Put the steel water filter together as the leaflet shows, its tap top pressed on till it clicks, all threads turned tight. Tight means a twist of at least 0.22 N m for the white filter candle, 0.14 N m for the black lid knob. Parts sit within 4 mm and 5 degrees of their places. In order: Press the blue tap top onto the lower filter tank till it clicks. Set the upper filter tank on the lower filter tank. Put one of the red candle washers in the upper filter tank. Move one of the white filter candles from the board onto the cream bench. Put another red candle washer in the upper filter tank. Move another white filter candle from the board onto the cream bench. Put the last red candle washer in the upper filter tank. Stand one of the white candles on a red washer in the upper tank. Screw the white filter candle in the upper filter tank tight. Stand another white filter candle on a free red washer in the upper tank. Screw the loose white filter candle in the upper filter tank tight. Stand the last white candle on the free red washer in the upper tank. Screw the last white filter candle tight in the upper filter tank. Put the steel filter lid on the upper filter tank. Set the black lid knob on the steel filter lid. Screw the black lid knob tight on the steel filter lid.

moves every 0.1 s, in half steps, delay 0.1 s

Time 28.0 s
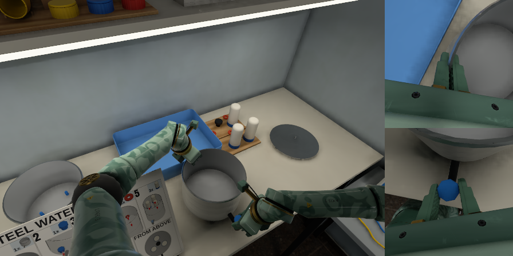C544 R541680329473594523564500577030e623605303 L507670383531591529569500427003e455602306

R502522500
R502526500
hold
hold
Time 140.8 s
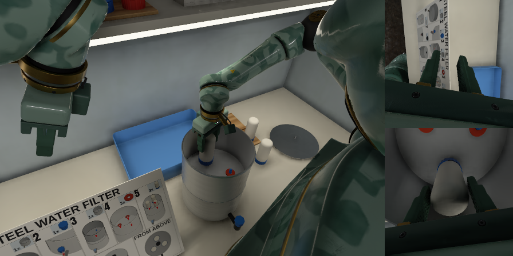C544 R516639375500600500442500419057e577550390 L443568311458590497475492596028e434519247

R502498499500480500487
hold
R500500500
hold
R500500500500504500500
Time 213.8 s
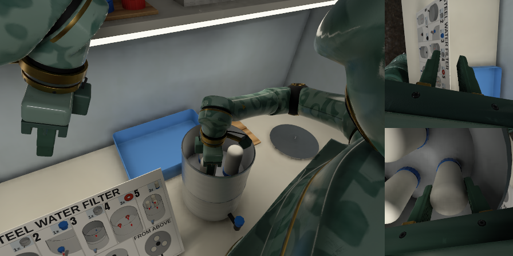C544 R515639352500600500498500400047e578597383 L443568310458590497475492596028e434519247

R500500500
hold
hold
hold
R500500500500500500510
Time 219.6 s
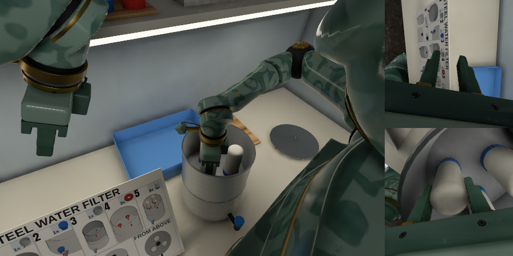C544 R515639352500600500530500595048e574572390 L443568311458590497475492596028e434519247

R499510496500616500500
R499510496498614501500
R499510496498616501500
R498510494500618500500
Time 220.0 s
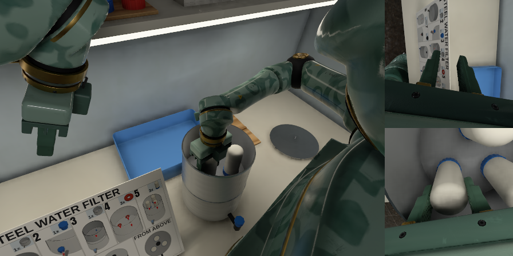C544 R515639352500600500592500540048e576579389 L443568311458590497475492596028e434519247

R498510494500616500500
R499508496498616501500
R499508496498614501500
R498508497498616501500e504534489
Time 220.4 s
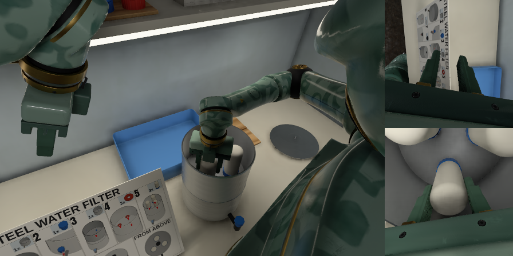C544 R515640352500600500590500457048e577587387 L443568311458591497475492596028e434520247

R498508497498616501500e503526490
R498508497498582501500e502518493
R498508497500534503500
hold
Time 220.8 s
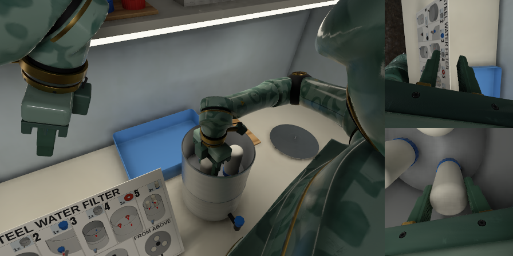C544 R515640352500600500552500415048e578589386 L443568310458590497475492596028e434520247

R498508497500502500500
hold
hold
R498510497500522500500
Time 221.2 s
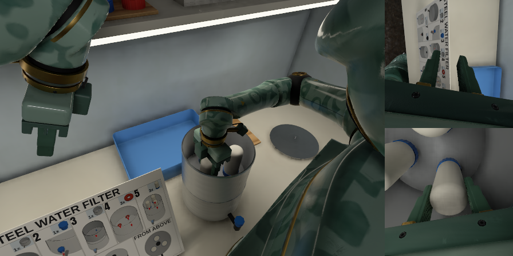C544 R515640352500600500550500413048e578589386 L443568311458590497475492596028e434520247

R498510497500542500500
R496512498500546500500
R496514498500542500500
R496514498501534502500
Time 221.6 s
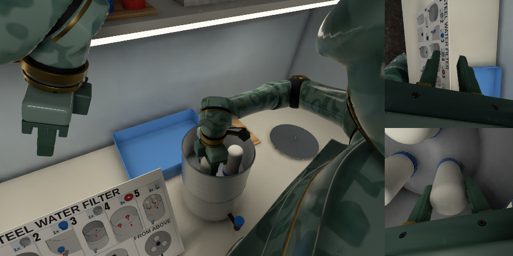C544 R515640352500600500523500403048e578592385 L443568310457590497475492596028e434520247

R496516498500524500500
R496516498498514501500
hold
hold
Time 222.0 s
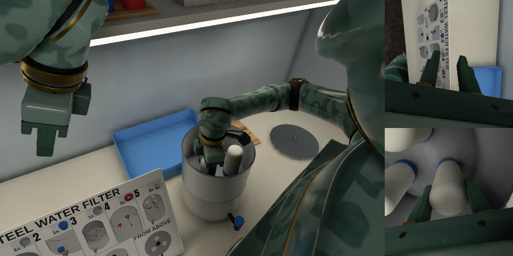C544 R515640352500600500513500401048e578594385 L443568310458590497475492596028e434520247

R498500501500500500500
hold
hold
hold
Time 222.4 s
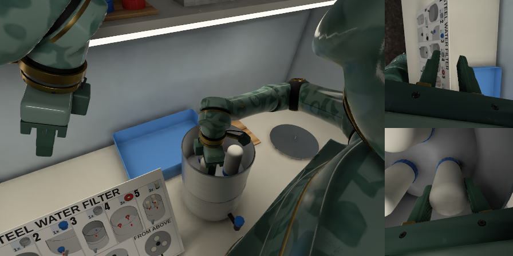C544 R515640352500600500513500401048e578594385 L443568310458590497475492596028e434520247

R500500500
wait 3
R500500500500500500510
R500500500500500500509
hold
R502502499500478500500
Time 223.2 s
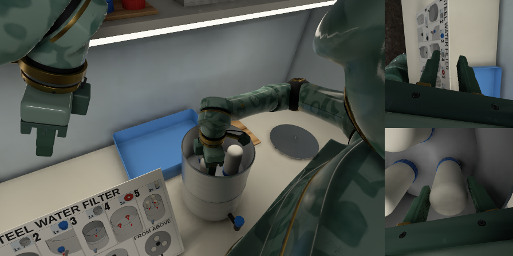C544 R515640352500600500513500401057e578594385 L443568311458591497475492596028e434520247

R500506497500440500500
R500506497500414500500
R502500499500408500500
R502496499500408500500
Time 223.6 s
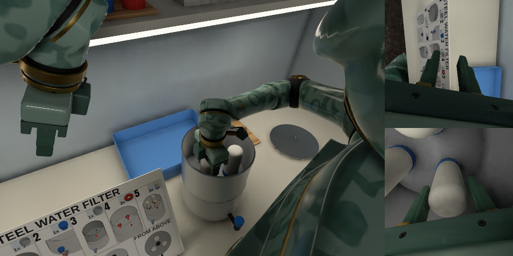C544 R515641351500600500556500417057e577589386 L443568311458590497475492596028e434520247

R502494499500408500500
R502496499500430500500
R502498499500466500487
hold
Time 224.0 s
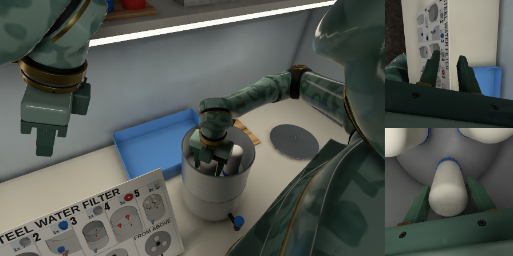C544 R515640351500600500592500461057e577584388 L443568311458590497475492596028e434520247

hold
hold
hold
R500500500500512500496
R500504500500528500500
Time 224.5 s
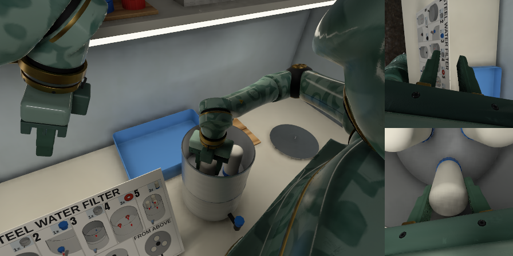C544 R515640351500600500592500460048e577584388 L443568311458591497475492596028e434520247

R502500499500498500500
R502498499500484500505
hold
hold
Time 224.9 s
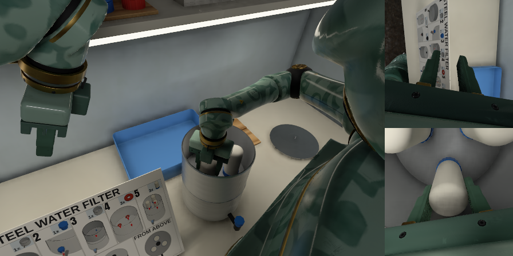C544 R515641351500600500592500460048e577585388 L443568311458591497475492596028e434520247

hold
R500502500
R500506500500500500500
R500512500500510500500
R500516500500520500500
R500518500500522500500
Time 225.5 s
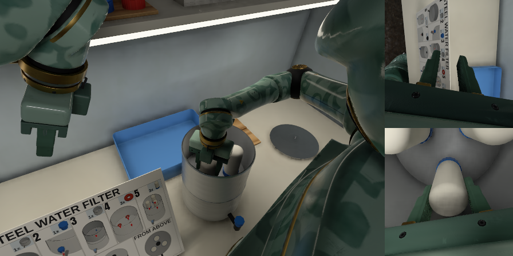C544 R515641351500600500588500453048e577585388 L443568310458590497475492596028e434520247

R500516500500518500500
R500516500500512500500
R500514500
hold
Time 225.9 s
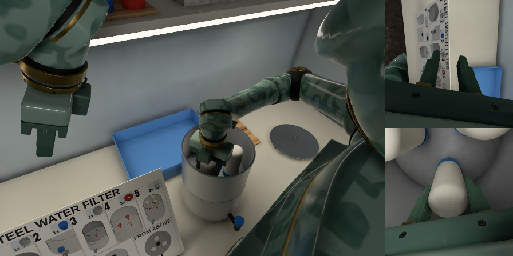C544 R515641351500600500586500448048e577586387 L443568310458590497475492596028e434520247

hold
R500516500498516501500
R500518500498530501500
R500518500500530500500
R500516500500524500500
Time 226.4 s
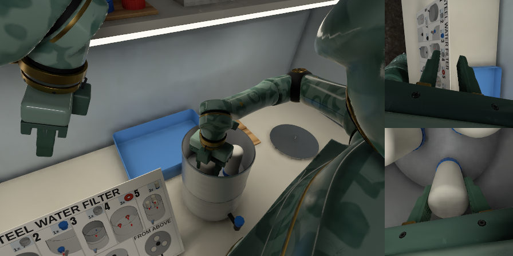C544 R515642351500600500579500438048e577588387 L443568310458590497475492596028e434520247

R500516500500516500500
hold
hold
R500506500
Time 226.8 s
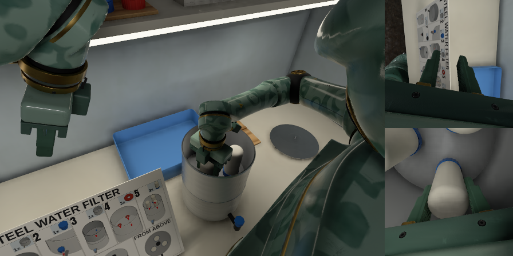C544 R515642351500600501574500433048e577588386 L443568310458590497475492596028e434520247

R502498499498504501490
R502496499
hold
R502496499
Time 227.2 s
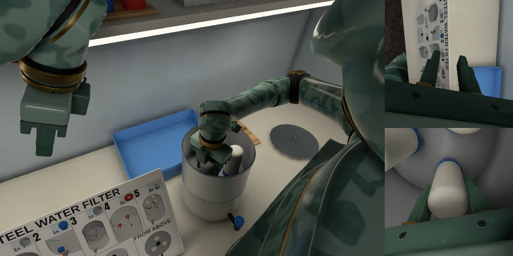C544 R515642351500600500574500432048e577588387 L442568311458591497475492596028e434520247

hold
R501496502
hold
R502496503
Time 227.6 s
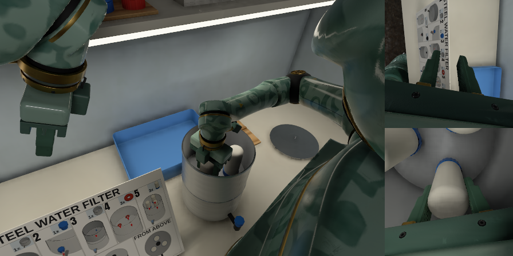C544 R515642352500600500573500432048e577588387 L443568311458591497475492596028e434520247

R502496503
hold
hold
hold
R502500499500500500500
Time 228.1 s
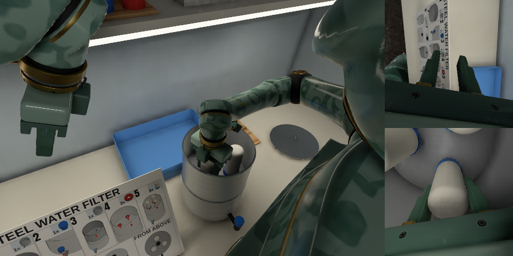C544 R515642352500600500573500432047e578588387 L443568311458591497475492596028e434520247

hold
hold
hold
R502500499500500500512
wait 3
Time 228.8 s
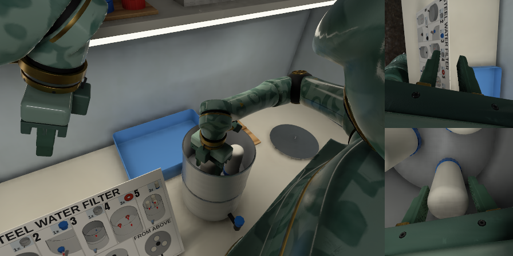C544 R515642352500600500573500432059e578588387 L443568311458591497475492596028e434520247

hold
R500498500
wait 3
R500470500
R500436500
R502406499
R506390501
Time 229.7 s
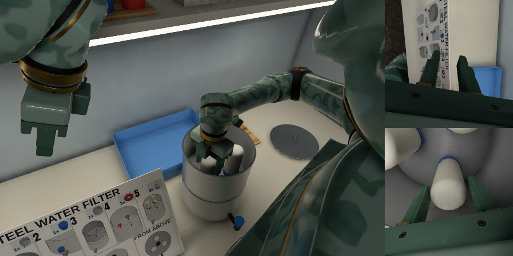C544 R515633352500600500573500432059e577582388 L443568311458590497475492596028e434520247

R518390511503500498500
R536406528505498496497
R565450549506496495500
R590494565508494494500
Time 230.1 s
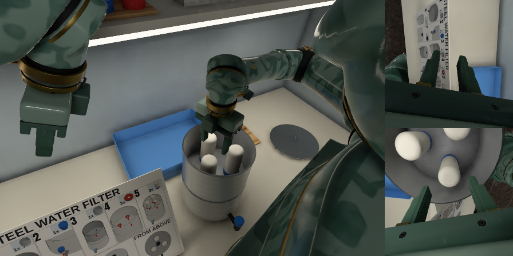C544 R520612356500600503574502432057e583569391 L442568310458591497475492596028e434520247

R603524572511492494500
R601536574511492494495
R599538570511492492500
R596538570511494492500
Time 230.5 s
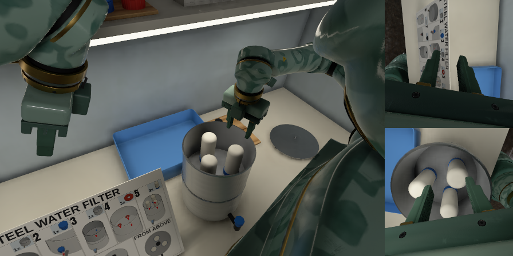C544 R541617371504599510577503437051e610567388 L443568311458591497475492596028e434520247

R598540569511494494500
R599540570511492494496
R600538572512492493500
R597538572511494492500
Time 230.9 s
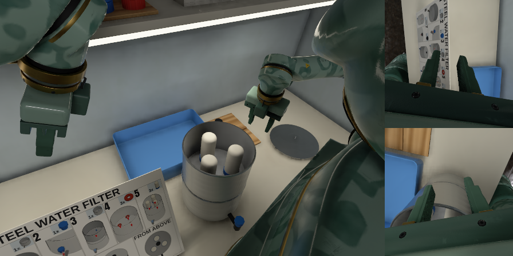C544 R562625387508598518581504442047e632566378 L443568311458591497475492596028e434520247

R596538573511494492500
R599540573512492493496
R597538572511492494500
R596538570510494493500
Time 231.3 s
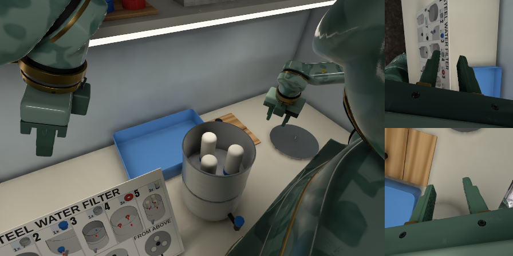C544 R584634402512596526584504446043e645562367 L443568311458591497475492596028e434520247

R596538570511494492500
R599540573512492493495e524492472
R597540572512492493500e517500479
R596542570511494492500
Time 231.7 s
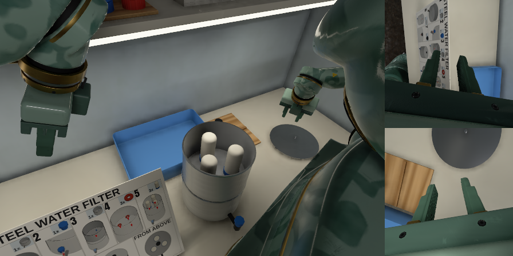C544 R605642417516593533587503451038e650560361 L443568311458591497475492596028e434520247

R591552567511494492500
R584566561510494493500
R565582549508496494500
R545594533506498495497
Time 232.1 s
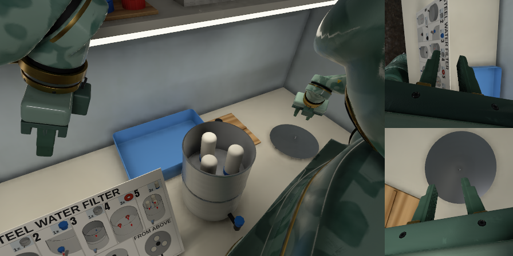C544 R624654431520589540589501455038e647563364 L443568311458591497475492596028e434520247

R525584519
R509564506
R502534499
hold
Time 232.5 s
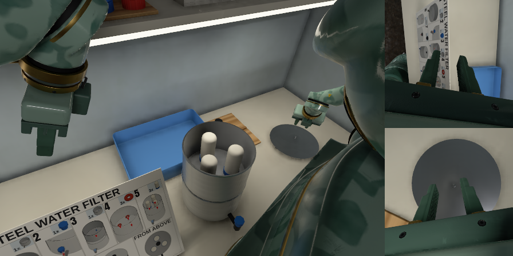C544 R629670434521588542590500456035e641568370 L443568311458591497475492596028e434520247

R500500500
R500500500
R500504500
R501520502
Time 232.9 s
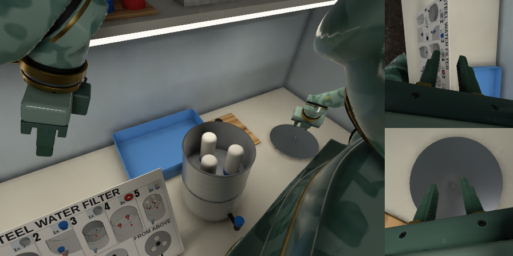C544 R628671434521588542590500456035e641568370 L443568311458590497475492596028e434520247

R505538504500498500500
R505552504
R504554502
R500544500
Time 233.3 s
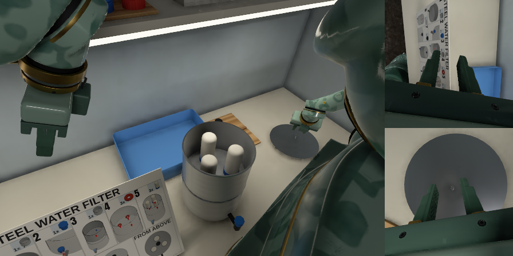C544 R629680435520588542590500457035e636574374 L443568311458590497475492596028e434520247

R499532498
R500524497
R500518500
R500510500
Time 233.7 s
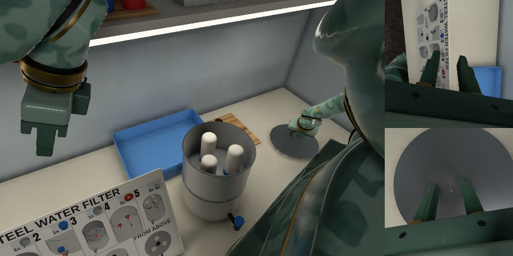C544 R629687435520588542590500457035e632578376 L443568311458591497475492596028e434520247

hold
hold
R499500498500500500464
R500500500
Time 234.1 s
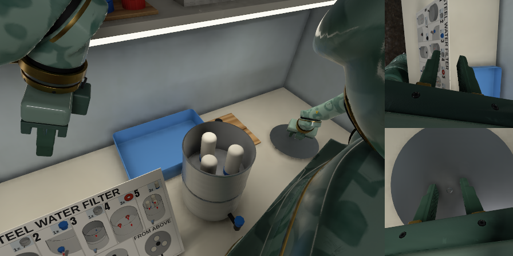C544 R629688435520588542590500457027e632578376 L443568310458590497475492596028e434520247

hold
hold
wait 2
R500472500
R500440500
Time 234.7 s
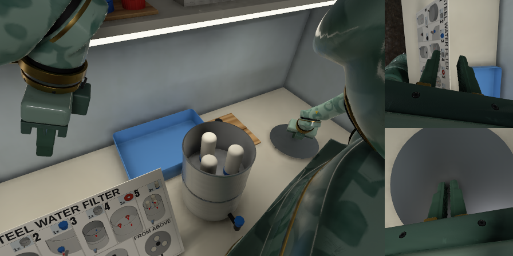C544 R629688435520588542590500457007e633577375 L443568311458590497475492596028e434520247

R502410499
R500392497
R496380498500498500500
R491380494498496501500e552454450
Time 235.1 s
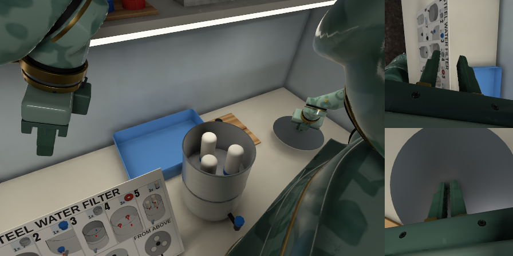C544 R629668435520588542590500457007e644565367 L443568311458590497475492596028e434520247

R476386485496488501500e546464448
R461392475492478499500e538474451
R444404462488468497500
R428416452486462498500
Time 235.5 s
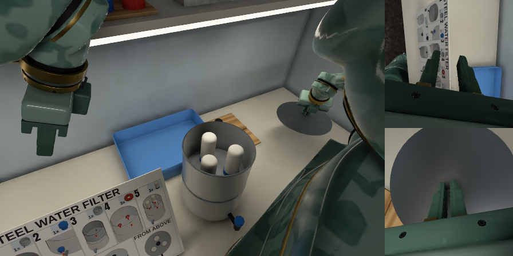C544 R623644431516590540595497468007e652559358 L443568311458590497475492596028e434520247

R416432443486456498500
R410444438486450498500
R406448436484448499500
R405448434486446501500
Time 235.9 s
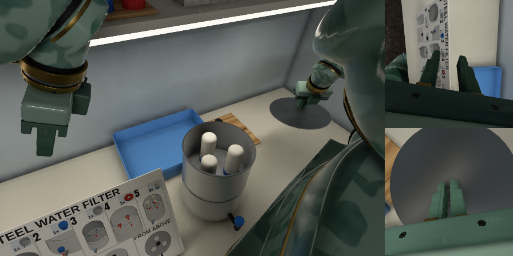C544 R605630419505594533600494501007e653556355 L443568311458590497475492596028e434520247

R403450436488446504500
R403450436490446503500
R405450434491446504500
R405448434492446506500
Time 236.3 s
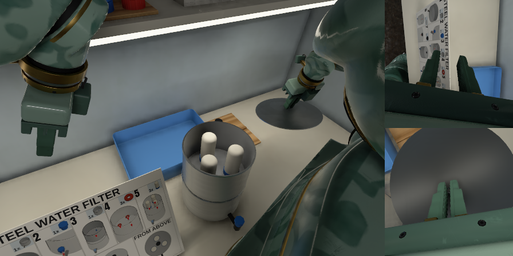C544 R585620405493597524592497540007e651556359 L443568311458590497475492596028e434520247

R405448434496446508500
R405448434497446510500
R405448434497446510500
R406448436500446510500
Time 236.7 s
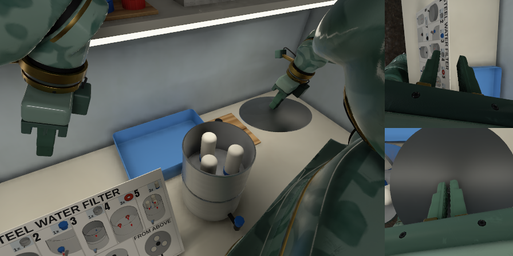C544 R564609391479597516569503572007e644559367 L443568311458590497475492596028e434520247

R405448434502446513500
R403448433502446513500e432514559
R405448434505448514500e425508557
R405454434507448515500
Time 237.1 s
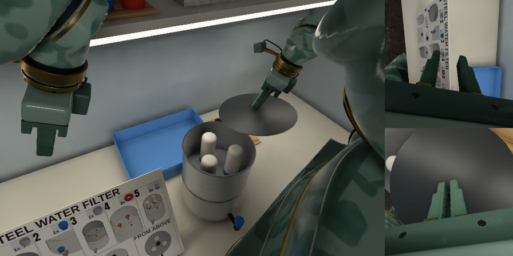C544 R544599378467594506536506593007e630562379 L443568311457590497475492596028e434519247

R405478434509448518500
R409506436509450518500
R432548451507464515500
R459580469504478509500
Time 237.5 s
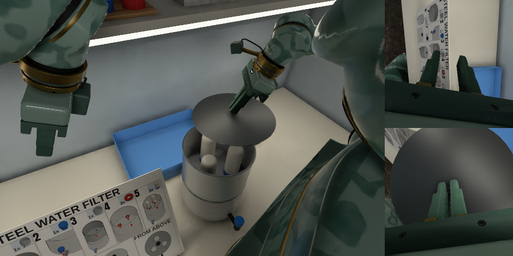C544 R524597365455589498500502600007e615567387 L443568311458590497475492596028e434520247

R483578485501490504500
R496558495
R500532497
hold
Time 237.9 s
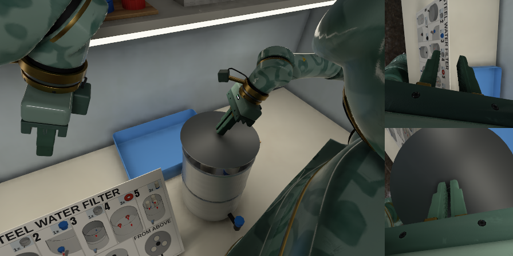C544 R521612362453588496493501600007e614573386 L443568311458590497475492596028e434520247

hold
R500498500
R501500502
R502514503
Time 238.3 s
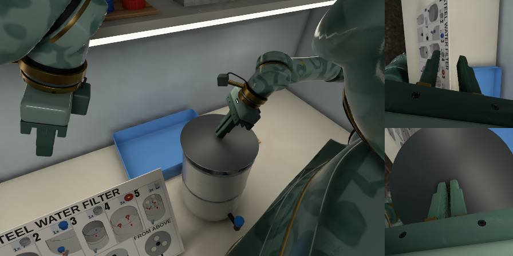C544 R521612362453588496493501600007e614573386 L443568311458591497475492596028e434520247

R504528505
R504530505
R504524502
R502520499
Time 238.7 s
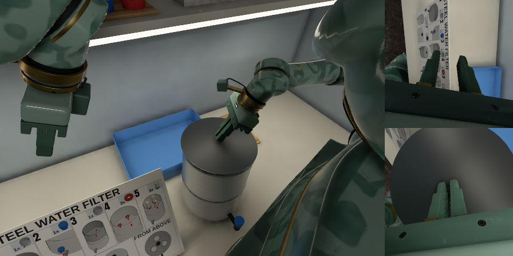C544 R521618363453588496493500600007e616575385 L443568311458591497475492596028e434520247

R500516497
R500508500
hold
hold
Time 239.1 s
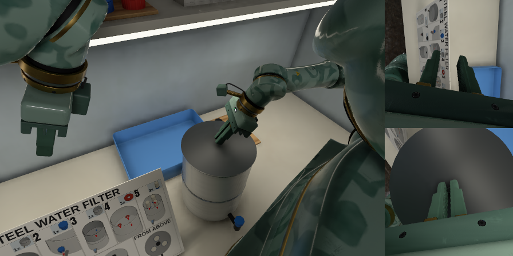C544 R521621364453588497493500600007e616576385 L443568311458590497475492596028e434520247

hold
R499500498498500501517
hold
hold
